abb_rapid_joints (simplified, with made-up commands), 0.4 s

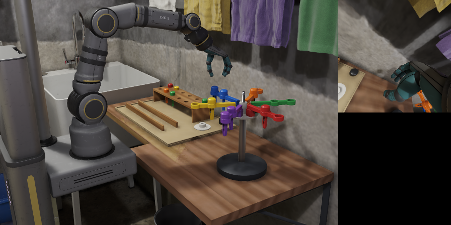R joints -4 9 -5 94 -16 43 28, 548 -29 255, 1 0 -100, 94 -35 1, 33, tips 13 16 104, 18 62 105, 3 62 105. Torso joints 502. Base. Camera -302 -1188 632, 45 82 -34, 87 -49 -3
MoveAbsJ [-3.9,8.6,-5.2,93.9,-15.7,42.7,27.6], v10, fine, tool0;
g_MoveTo 33.3;
Set_thumb [12.8,16.2,104.3];
Set_index [18.0,62.1,105.4];
Set_middle [3.3,62.1,105.2];
Set_torso [501.9];
Set_base [0.0,0.0,0.0];

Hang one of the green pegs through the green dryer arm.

MoveAbsJ [-15.6,13.5,-1.5,94.1,-26.9,42.4,46.3], v300, fine, tool0;
g_MoveTo 33.2;
Set_thumb [12.9,16.5,104.2];
Set_index [17.8,62.3,105.8];
Set_middle [3.3,62.6,104.6];
Set_base [0.0,0.1,0.0];
